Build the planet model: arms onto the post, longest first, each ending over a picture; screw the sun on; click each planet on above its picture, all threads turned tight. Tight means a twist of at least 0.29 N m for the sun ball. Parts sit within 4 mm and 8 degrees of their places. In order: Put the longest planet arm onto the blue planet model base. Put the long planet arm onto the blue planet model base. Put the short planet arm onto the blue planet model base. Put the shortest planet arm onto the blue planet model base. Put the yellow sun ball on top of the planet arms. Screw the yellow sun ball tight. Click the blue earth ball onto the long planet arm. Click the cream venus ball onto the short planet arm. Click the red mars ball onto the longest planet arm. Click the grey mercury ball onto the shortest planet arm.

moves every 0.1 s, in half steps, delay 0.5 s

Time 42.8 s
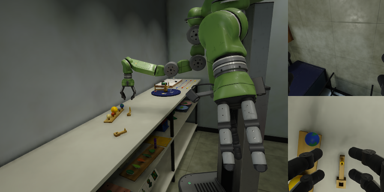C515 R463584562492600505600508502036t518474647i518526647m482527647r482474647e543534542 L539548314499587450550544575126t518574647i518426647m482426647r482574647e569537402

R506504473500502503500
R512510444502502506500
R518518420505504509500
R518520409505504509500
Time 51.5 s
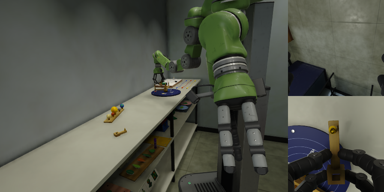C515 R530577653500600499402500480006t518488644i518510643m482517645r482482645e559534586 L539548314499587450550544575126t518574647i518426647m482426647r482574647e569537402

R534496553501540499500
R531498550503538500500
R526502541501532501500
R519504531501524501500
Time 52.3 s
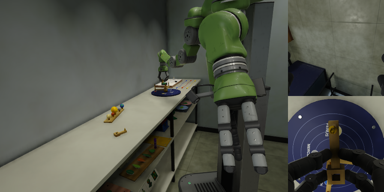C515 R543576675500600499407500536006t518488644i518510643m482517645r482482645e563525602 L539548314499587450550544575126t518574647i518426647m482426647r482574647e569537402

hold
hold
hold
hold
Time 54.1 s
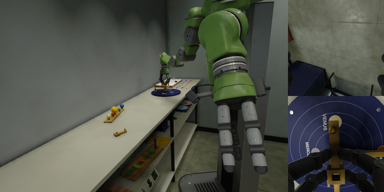C515 R545584677500600500411500546006t518488644i518510643m482517645r482482645e564527603 L539548314499587450550544575126t518574647i518426647m482426647r482574647e569537402

R501510499
hold
hold
hold
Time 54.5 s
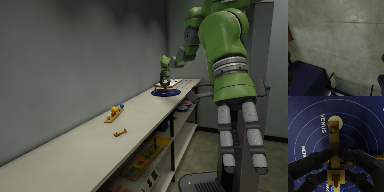C515 R545591677500600500411500546006t518488643i518510643m482517645r482482645e564528603 L539548314499587450550544575126t518574647i518426647m482426647r482574647e569537402

R503500500t500519490i500473484m500465480r500537479
R501498499t500507497i500490496m500487495r500514495
Rt500499500i500500501m500500501r500500501
Rt500499500i500501500m500501500r500499500
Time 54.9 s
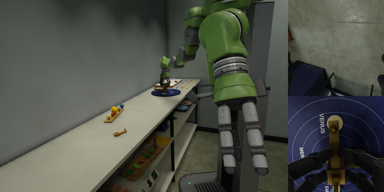C515 R545592677500600500411500546006t518488643i518510643m482517645r482482645e564529602 L539548314499587450550544575126t518574647i518426647m482426647r482574647e569537402

Rt500499500i500501500m500501500r500499500
Rt500498499i500502499m500502499r500499499
Rt500494501i500508501m500505500r500495500
Rt500490502i500512502m500507500r500493500
Rm500505500
Rt500494502i500507502m500503501r500498501
hold
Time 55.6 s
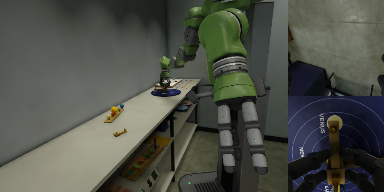C515 R545592677500600500411500546011t518485644i518513644m482520646r482479646e564529602 L539548314499587450550544575126t518574647i518426647m482426647r482574647e569537402

Ri500502501
hold
Rt500499500
hold
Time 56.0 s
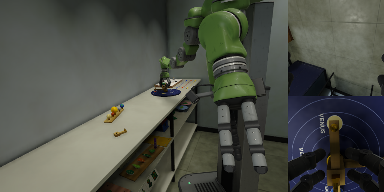C515 R545592677500600500411500546031t518476646i518523646m482526646r482473646e564529602 L539548314499587450550544575126t518574647i518426647m482426647r482574647e569537402

hold
R503482500
R501466499
R496450493501496501500
R487442482503492500500
R468444467507486499500
R449456449513480499500
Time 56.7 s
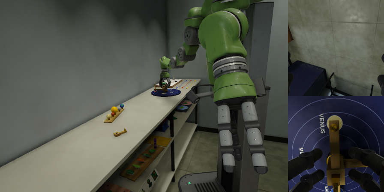C515 R545591677500600500411500546036t518473647i518526647m482527647r482474647e564529603 L539548314499587450550544575126t518574647i518426647m482426647r482574647e569537402

R433476431516472500500
R424488423517466498500
R420498419517464498500
R420502419518466500500
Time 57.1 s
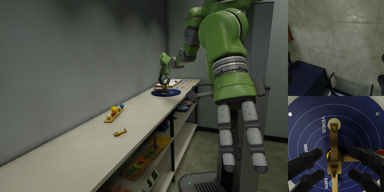C515 R542580675500600503409498541036t518473647i518526647m482527647r482474647e562530599 L539548314499587450550544575126t518574647i518426647m482426647r482574647e569537402

R421504420518466500500
R420504419518466500500
R420504419517464498500
R420504419517464501500
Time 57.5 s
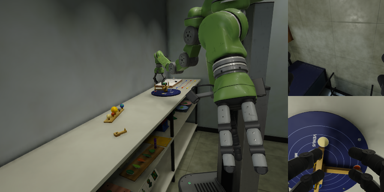C515 R529577662499599514403496523036t518473647i518526647m482527647r482474647e559538588 L539548314499587450550544575126t518574647i518426647m482426647r482574647e569537402

R418502420517466501500
R418504420515466502500
R420504422515464502500
R421504420514464504500
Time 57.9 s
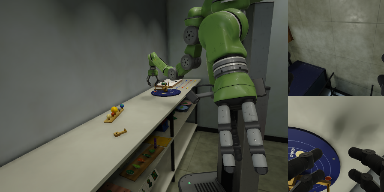C515 R512578646495596527400495498036t518473647i518526647m482527647r482474647e555547573 L539548314499587450550544575126t518574647i518426647m482426647r482574647e569537402

R421504420514466504500
R421504420512466505500
R421504420512464505500
R423504419511464506500
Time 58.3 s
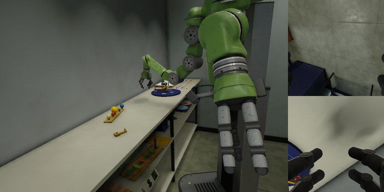C515 R492579628486592537405498469036t518473647i518526647m482527647r482474647e554553558 L539548314499587450550544575126t518574647i518426647m482426647r482574647e569537402

R426504416508464506500
R430502415508462506500
R436502410507462505500
R442504407504462504500
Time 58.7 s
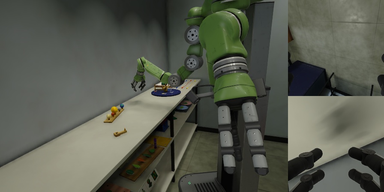C515 R477579614476588541414499450036t518473647i518526647m482527647r482474647e553555552 L539548314499587450550544575126t518574647i518426647m482426647r482574647e569537402

R448504402504462504500
R454504399503460503500
R462504397501460501500
R469502396503462500500
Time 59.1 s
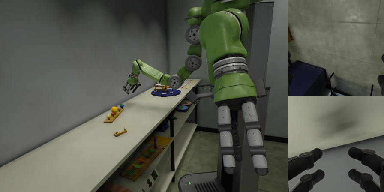C515 R461580596462584539430501429036t518473647i518526647m482527647r482474647e551556547 L539548314499587450550544575126t518574647i518426647m482426647r482574647e569537402

R480502393503462497500
R485502390502462496500
R494502388500464494500
R502504388502464493500
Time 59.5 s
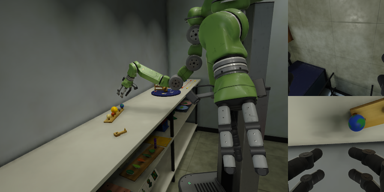C515 R449581572451582528454503411036t518473647i518526647m482527647r482474647e550557541 L539548314499587450550544575126t518574647i518426647m482426647r482574647e569537402

R509502390503466492500
R515502390505468490500
R521502391505468490500
R526502391506468489500
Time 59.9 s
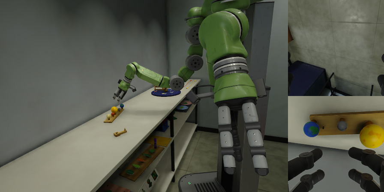C515 R445582549447584516479506402036t518473647i518526647m482527647r482474647e550557536 L539548314499587450550544575126t518574647i518426647m482426647r482574647e569537402

R529502391505468488500
R528500390506470486500
R526502391506470486500
R526502391508468485500
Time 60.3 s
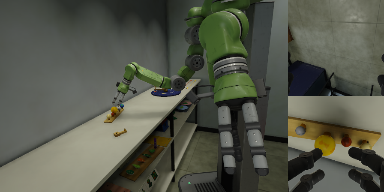C515 R447582529450586509500510400036t518473647i518526647m482527647r482474647e550557532 L539548314499587450550544575126t518574647i518426647m482426647r482574647e569537402

R528504393508468485500
R528504393508470485500
R528512393509470486500
R528518395509470486500
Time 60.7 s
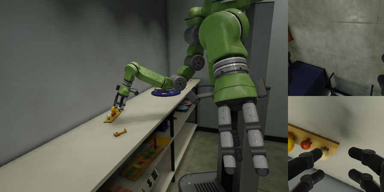C515 R452583505456590503522514404036t518473647i518526647m482527647r482474647e549555526 L539548314499587450550544575126t518574647i518426647m482426647r482574647e569537402

R524520409506474489500
R520518429503480489500
R512512460502488493500
hold
